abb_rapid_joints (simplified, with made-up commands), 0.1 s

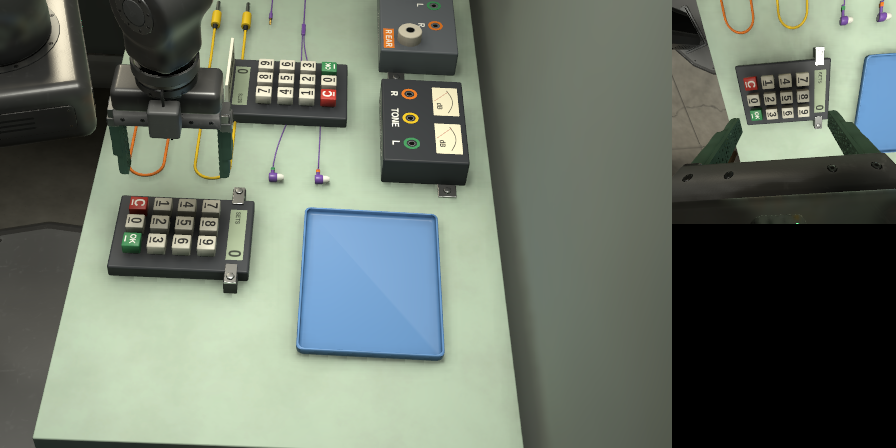R joints 50 31 111 0 38 56, 246 -321 134, 0 0 -100, 96 -26 0, 100. Torso joints 498. Camera 167 -1155 954, 21 64 -74, 97 -26 5
MoveAbsJ [49.7,31.3,110.7,0.1,37.8,55.6], v10, fine, tool0;
g_MoveTo 99.7;
Set_torso [498.1];

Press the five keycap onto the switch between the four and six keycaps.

Stop;
